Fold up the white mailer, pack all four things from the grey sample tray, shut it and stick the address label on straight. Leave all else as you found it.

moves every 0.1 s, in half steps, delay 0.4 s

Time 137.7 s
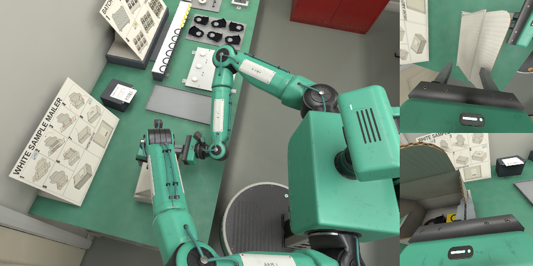C561 R470759373405527516517501598002e532712450 L463730343481598503597519484068e498647256

L502546496496502486497e486538514
L494546499497502488500
L490544497499500492500
L488538497500500498500
L488530497501500506487
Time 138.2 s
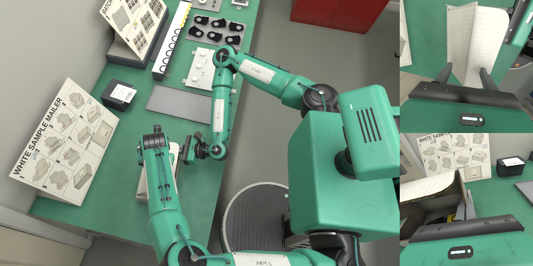C561 R470759373405527516517501599002e532712450 L466739342494600501598506484068e496653257

L488520499503500522500
L488512499506500534490e508474503
L486506500507500537489
L488504499506500535490
L486502500506500535489
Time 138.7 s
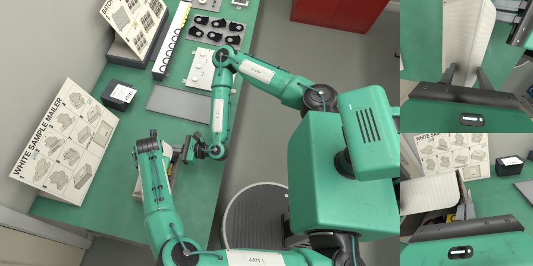C561 R470759374406528518518501598002e532712450 L462749343494600501598506483053e493660260

L488502501506500532490
L488500501503500528490e508480519
L492498499502500520495e506484517
L494498499501500512500
hold
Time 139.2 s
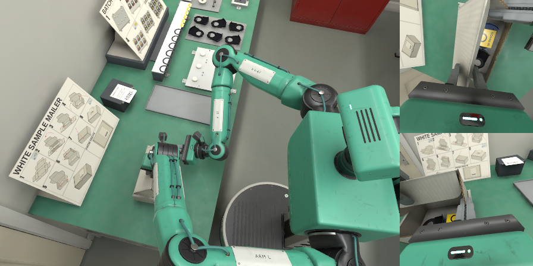C561 R470759373406528517518501598002e532712450 L459749343467594506593534484026e496653260

hold
L500498498500500500492
hold
L504500498
L508502497499500490500
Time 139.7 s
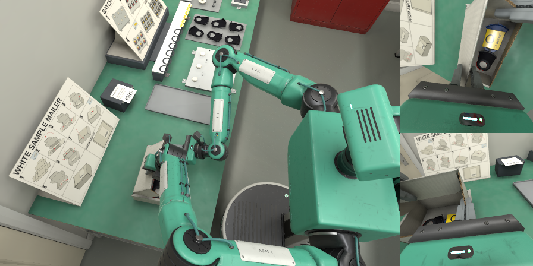C561 R470759374406528518518501598002e532712450 L458749344456589507588545485021e498649263

L514502496497500476510
L516502496496500468500
L516502496494500465518
L518498496493500463500
L516494496496500464512
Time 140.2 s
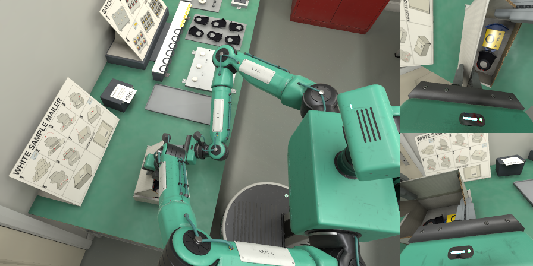C561 R470759373406528517518501598002e532712450 L459749343462592506591538484018e497650262

L514494498496500468500e490530503
L508492497497500474513
L508492499497500478500
L506492497498500480500
L504494498
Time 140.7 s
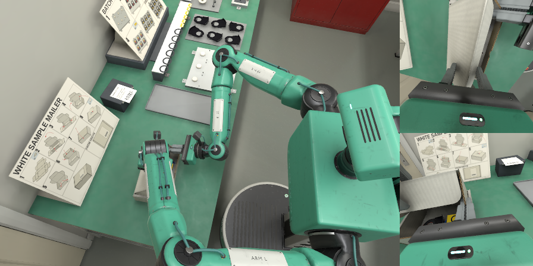C561 R470759373406528517518501598002e532712450 L462749343492600501598508483049e494658260

L504496498500500496500
hold
hold
hold
hold
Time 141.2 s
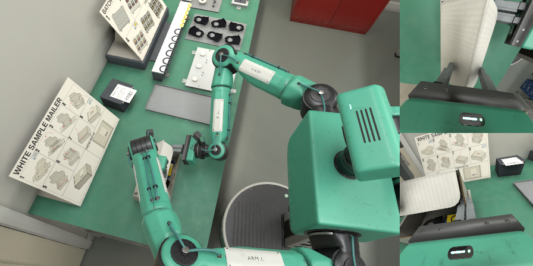C561 R470759373406528517518501598002e532712450 L463748343506600499598494483062e493662261

L500498498
hold
L500500498
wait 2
L502498498
R502498498500500502510
hold
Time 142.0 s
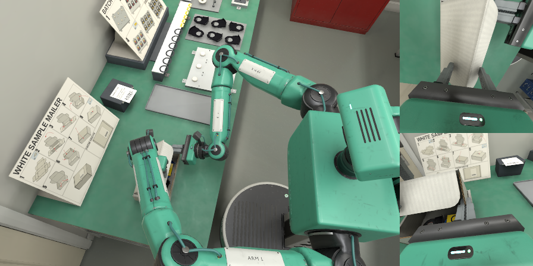C561 R470759373406528517518501598002e532712450 L463748342506600499598494483062e493662261

hold
hold
R506496497
R514494496
R526490495
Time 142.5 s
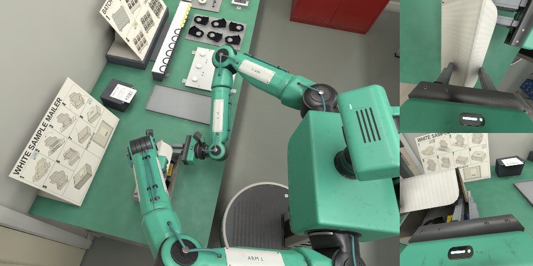C561 R470759373405527517518501598012e532712450 L463748342506600499598494483062e493662261

R537488493
R545486490e498500500 L504500498500500502500
R551484490e498502496 L505504495501500506500
R550482512500500500500e516496518 L509510495502500514496
R545484553e551482556 L513518494503500522500
R524484584508498497500e572458576 L518524496504500530500
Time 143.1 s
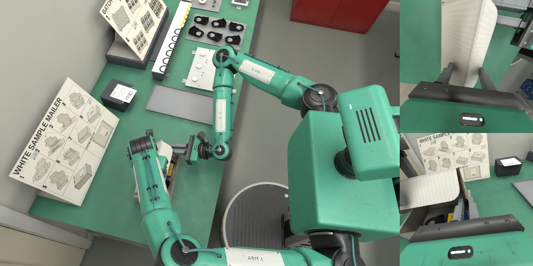C561 R475758373405527517518501598012e533713451 L463748342506600499598494483062e493662261

R497486591522496495500e569444570 L516526496504500534500
R473490578531494492503e550444546 L512526497506500535497
R459492559537494491500 L507524495506502535500
R453492548537494489504 L505524495506502535496e504494514
R453492544537494489500 L503522496507500537500e495516507
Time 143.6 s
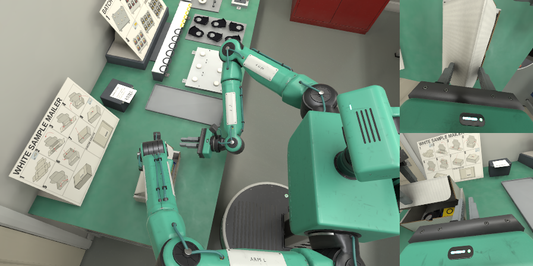C561 R485754384406528517517497599012e545706463 L465751342487599502598513484059e495656260

R453492544539494491500 L504522498506500535496e491524505
R453494544539494491500 L504518500505500528500e491522511
R455496544537494489503 L506516499502500520497
R459498545537494489500e509484505 L506514497502500514500
R466498538533494492500e511500507 L508512497500500502505
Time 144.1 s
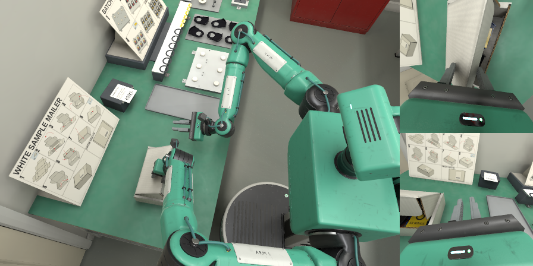C561 R474752399407530521510465593017e550695468 L467757341456589508588545485050e495654262

R475498529525496493500 L510508497498500486500
R480498521522496495500 L510504497495500476505
R482496518520496496500 L510502497495500474500
R481502523523496493503 L513504494494500470516
R474504531529496492500e502506502 L521508493494500465500
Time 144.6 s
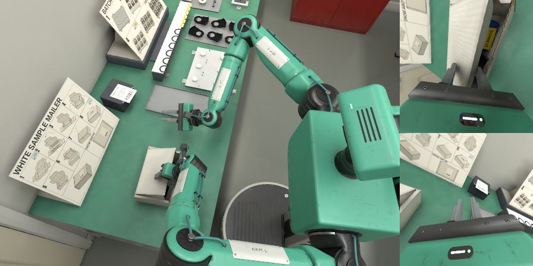C561 R464752411408531526500437578020e552692469 L468761341446584510582555486054e495656264

R470504538535494492503 L523510493493498463509
R471508540537494491500 L523512493494498465500
R473508540537494491500e496498498 L520512496496500464500e489534491
R472508536537492489500e498506498 L514510496496502466500
R474508537537492489503e498506498 L510512497497500472500
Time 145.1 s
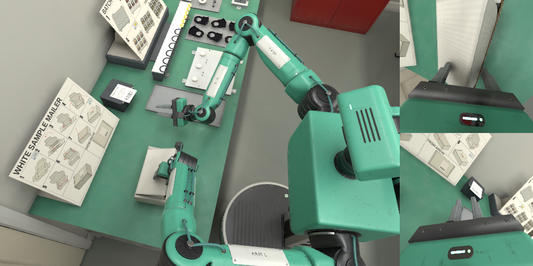C561 R458752417409530528494423564023e552691469 L471762341466594506592535484076e494657261

R475510539537494491500e498512498 L506514497495500478500
R467514540537494491500e493520495 L504516498496500484500
R453520544535494492500e480512488 L502514498
R446526539525496493500 L500496498500498498500
R447526527514498496500 L500460496502496498500
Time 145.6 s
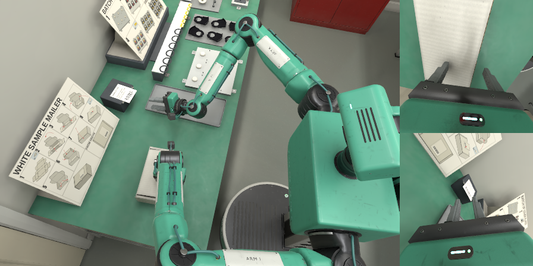C561 R451755427410529532483408535028e553691469 L474765340493600502598507483085e492664259

R461516515 L493438495502488498492e506468485
R484506504 L489446489504476498500
L486464488504468498494
R504500498 L482480486505464495500
L480484486505464495493
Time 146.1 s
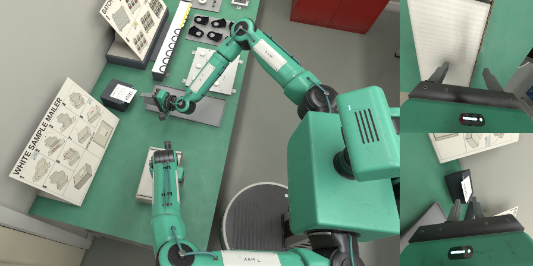C561 R437762438410526535476403509028e547695466 L474762340500600501599500485084e492665257

L480486486503464496500
L482484486503466496493e503494488
L482484486506466497500
L482484486506464497493
L482486486504464498500
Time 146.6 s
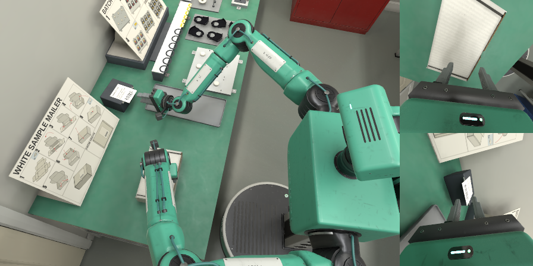C561 R436762439410526535476403510028e547694465 L470755337503600505599496514064e493663252

L480484486503464496494
L480484486505464495500
L480484486506466497493e503496490
L482486486506466497500e503492492
L482484488504466498493
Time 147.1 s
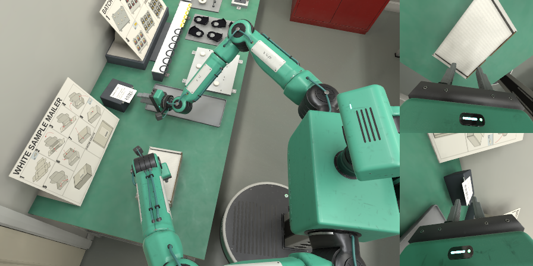C561 R436762439410526535476403510028e547694465 L465751335504599509591493542050e493661248

L482486486503464496500
L487488490504472498500
L493494493
hold
L502498498500500500500
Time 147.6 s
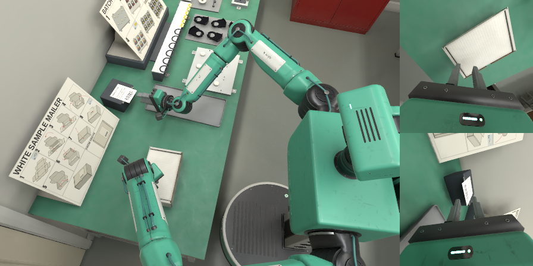C561 R436762439410526535476403510028e547694465 L459748332503599515573487567030e494659245

hold
R490500503
R471506510
R459508513
R461508513
R467506512
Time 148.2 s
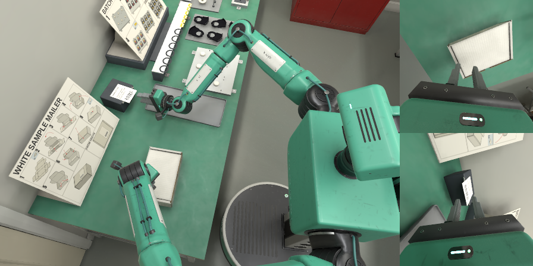C561 R436762439410526535476403510028e546694465 L457746330503599517564485576030e495658243

R473506511
R481502506
hold
hold
hold
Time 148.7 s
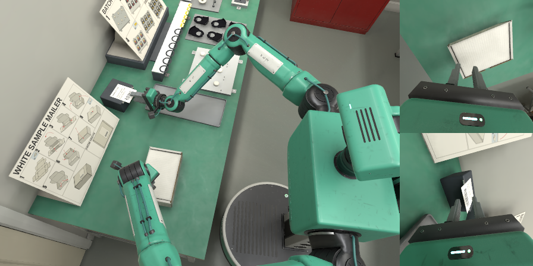C561 R427765443410526535476403510028e542697462 L457746330503599517564485576030e495658243

R502496498500500500472
hold
hold
hold
R511486495
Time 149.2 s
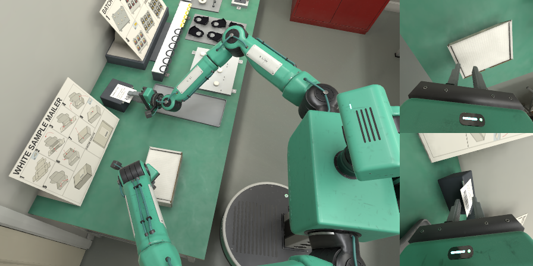C561 R425765443410526535476403510023e541697461 L457746330503599517564485576030e495658243

R527456489e518472516
R544430485e529460525
R556428479e534462528
R548450480e528478519
R525476489e511490507
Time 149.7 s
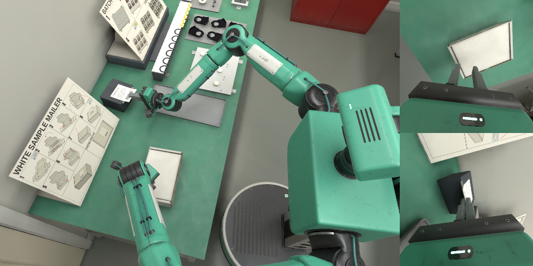C561 R426762443410526535476403510000e543695463 L457746331503599517564485576030e495659243

hold
hold
hold
R524494465500498502500
R544494430500496502500
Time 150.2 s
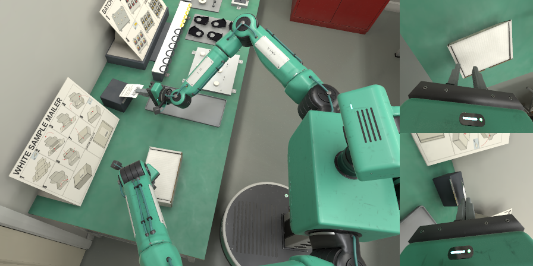C561 R435751439410526535476404510000e549689467 L457746330503599517564485576030e495659243

R555494409500494500500e485504492
R555494405500494500500e478502489
R555494405500494500500e474502483
R557498404500494500500e471510479
R557496404500494500500e467510476
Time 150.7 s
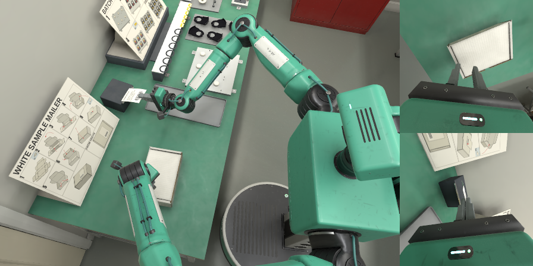C561 R440751430409526534476403509000e549690467 L457746331503599517564485576030e495659243

R559496404500494500500e462514470
R555496403500494500500e455514463
R552498401500494500500e451516458
R548498399500492500500e445518446
R546502398500492500500e442524439 L502502502500498500500
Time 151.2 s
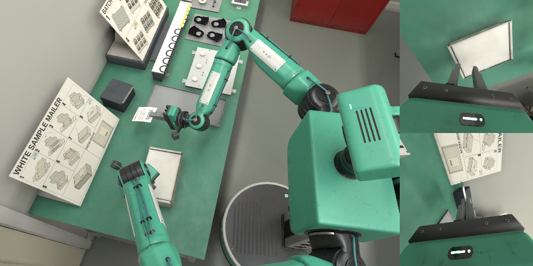C561 R456750403408526528475403508000e541691462 L457746331503599517564485576030e495659243

R540506396500492500500e441530433 L500510520496488500500
R536508395500494502500e438530425 L499514538492476499500
R532512397500494500500e442532418 L500522552490470499500
R530512400500492500500e450534419 L499522557490468499500
R524516416e462532432 L501522556488468499500
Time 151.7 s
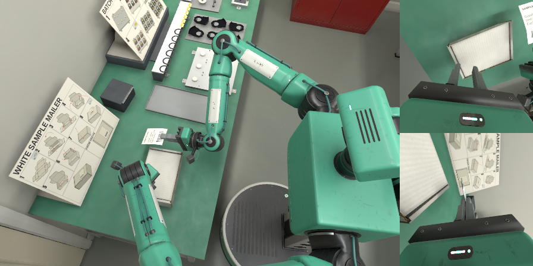C561 R467751380406526523475403507000e530695452 L457747331503599517563485577030e495659243

R519522437500496500500 L501522554488468499500
R510528465 L499522555490468501500
R506532483500498500500 L498524553490468501500e504522582
R503532496 L501530542492474499500
R502528500 L502538532494482501500e498542549
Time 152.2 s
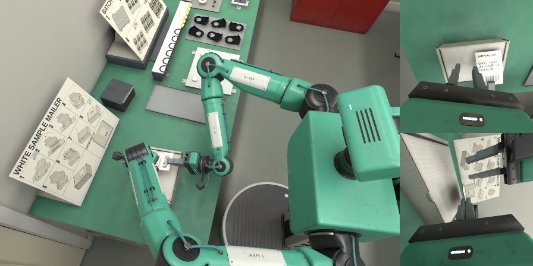C561 R474755354405526517474403505000e515705429 L456753346501600506537494593030e493660266

R502518500 L500540514e490550519
L502538502500498500500e491544505
L502530496
L504524498
hold
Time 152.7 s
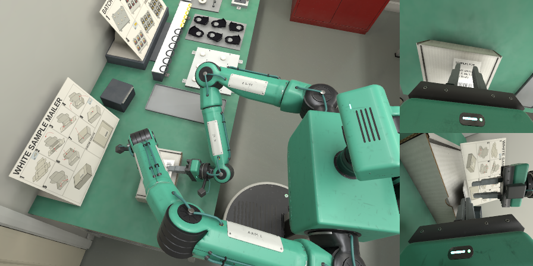C561 R474763353405526517474403505000e515711427 L456762356500600500518500598030e494668280

hold
L502510500500500500500
hold
R502498498500500500510
R502496498500500500509
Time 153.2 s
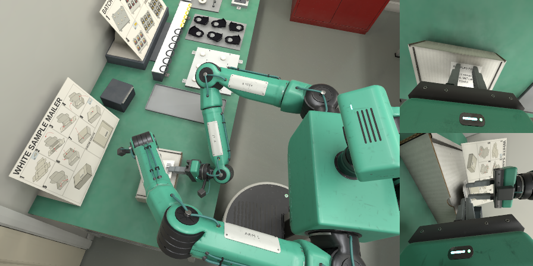C561 R474763353405526517474403505000e515710427 L456766356500600500518500598030e493671280

R506492499500500500511
R529484505
R552478514498500500508e506494513
R547472543e517480540
R521468572500500502504e533462571
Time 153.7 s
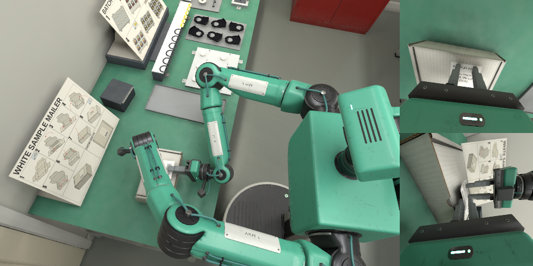C561 R474762353405526517474403504012e515710427 L456766356500600500517500598030e493671280

R493472590e547452591
R473476592500500500504e555448590 L504506500
R462480587e558452582 L506494497
R462480581 L514482496
R470482566e558478563 L537482493
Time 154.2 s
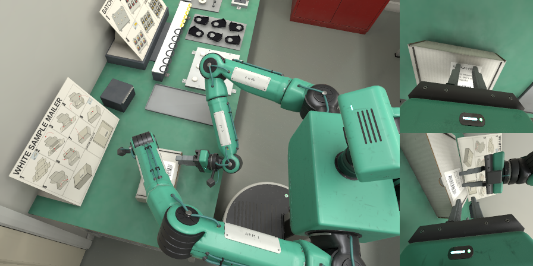C561 R481756365405526516475403505024e521704440 L456766356499600500517500598030e493671280

R480484549e550498546 L557492489
R491490523e529508525 L545510488
R497496506502500500503 L517522494
L502520496
L500506498
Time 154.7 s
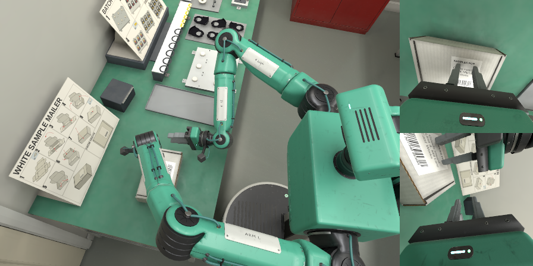C561 R473752384405526516474403505028e534696455 L461764356500600500518500598030e493668279

L503494496
L511482495
L535482492
L555492489e505474495
L543510491
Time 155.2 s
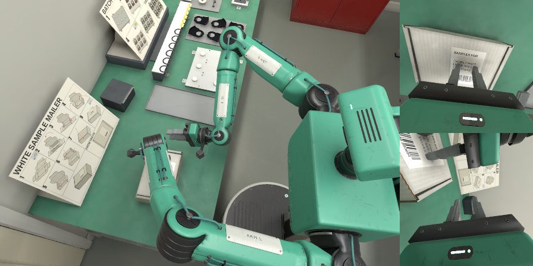C561 R472752386405526516474404505031e538696459 L465766355500600500518500598030e493667277

L518522496
L504520498
L500500498
L499470494
L496436486500500500507
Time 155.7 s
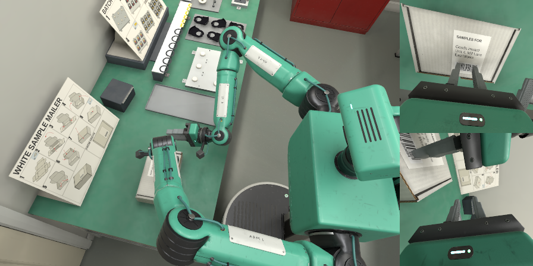C561 R473751386405526516474403505031e538696459 L473767353500600500518500598030e494663276

L487420459e509454455
L479430428500500500506e508458435
L469444407e506468419
L468452401500500498507e508476414
L466456401
